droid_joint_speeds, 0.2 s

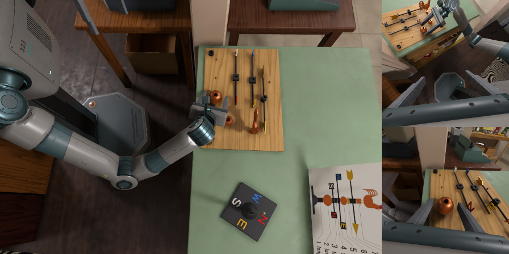R joints 30 24 -11 97 -113 84 -41, 679 -160 863, 33 70 -63, 91 -42 0, 77. L joints 126 43 -96 143 -67 56 61, 358 59 1129, 7 -43 -90, -64 -71 29, 128. Torso joints 690. Base. Camera 571 -558 1780, -1 30 -95, 99 -15 -6

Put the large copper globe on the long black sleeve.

[-0.01, -0.01, -0.02, -0.03, -0.01, -0.03, -0.03, 0.39, 0.00, 0.00, 0.00, 0.00, 0.00, 0.00, 0.00, 0.00, 0.000, 0.000, 0.000, 0.00]
